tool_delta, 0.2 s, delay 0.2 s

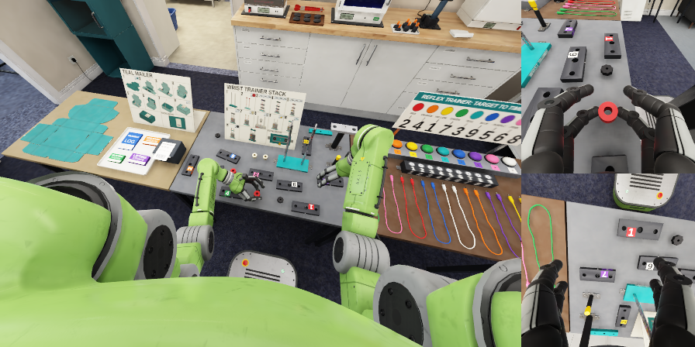R 314 626 323, 0 100 0, -100 0 6, 126, tips 18 -74 147, 18 74 147, -18 74 147, -18 -74 147. L -10 752 331, 80 58 -17, -21 0 -98, 42, tips 18 29 146, 18 -29 147, -18 -19 146, -18 20 146. Base. Camera 806, 0 86 50, 100 0 0

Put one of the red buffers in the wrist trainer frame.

R500500500 L584466477510496492501t500500500i500500500m500515494r500485494
